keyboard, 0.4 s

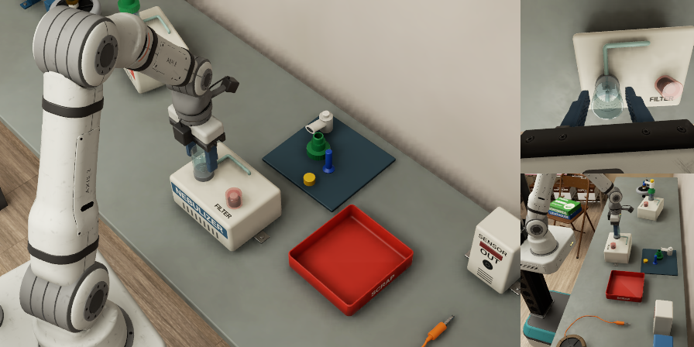R -185 1273 1144, 0 100 0, 69 0 -72, 51. Base. Camera 2229, -4 76 65, 100 5 0

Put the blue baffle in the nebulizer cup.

> d4 r57 w1 x25
